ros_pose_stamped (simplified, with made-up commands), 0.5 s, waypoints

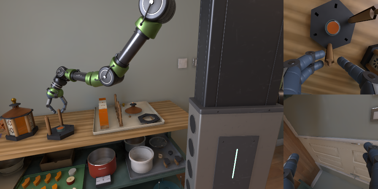R 476 -258 247, 84 -8 -54, 53 -5 84, 126, tips 0 -75 146, 12 74 147, -12 74 147. L 303 826 132, -1 1 -100, -44 90 1, 25, tips 0 22 145, 12 -20 146, -12 -21 146. Base. Camera -594 288 487, 96 1 -29, 0 -100 -3
right_pose: {position: {x: 0.4759, y: -0.2579, z: 0.2471}, orientation: {x: 0.649, y: 0.588, z: 0.324, w: 0.357}}
right_gripper: {position: 0.1261}
right_thumb: {thumb_x: 0.0000, thumb_y: -0.0749, thumb_z: 0.1456}
right_index: {index_x: 0.0115, index_y: 0.0737, index_z: 0.1467}
right_middle: {middle_x: -0.0115, middle_y: 0.0737, middle_z: 0.1467}
left_pose: {position: {x: 0.3029, y: 0.8262, z: 0.1320}, orientation: {x: 0.224, y: -0.975, z: -0.006, w: 0.002}}
left_gripper: {position: 0.0252}
left_thumb: {thumb_x: 0.0000, thumb_y: 0.0217, thumb_z: 0.1453}
left_index: {index_x: 0.0115, index_y: -0.0199, index_z: 0.1462}
left_middle: {middle_x: -0.0115, middle_y: -0.0211, middle_z: 0.1460}
base: {forward: 0.0000, left: 0.0000, turn_left: 0.000}

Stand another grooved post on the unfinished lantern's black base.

right_pose: {position: {x: 0.4760, y: -0.2580, z: 0.2470}, orientation: {x: 0.649, y: 0.588, z: 0.324, w: 0.357}}
right_index: {index_x: 0.0115, index_y: 0.0736, index_z: 0.1468}
right_middle: {middle_x: -0.0115, middle_y: 0.0736, middle_z: 0.1468}
left_pose: {position: {x: 0.3042, y: 0.8243, z: 0.1514}, orientation: {x: 0.224, y: -0.975, z: -0.006, w: 0.002}}
left_gripper: {position: 0.0311}
left_thumb: {thumb_x: 0.0000, thumb_y: 0.0254, thumb_z: 0.1453}
left_index: {index_x: 0.0115, index_y: -0.0226, index_z: 0.1462}
left_middle: {middle_x: -0.0115, middle_y: -0.0240, middle_z: 0.1461}
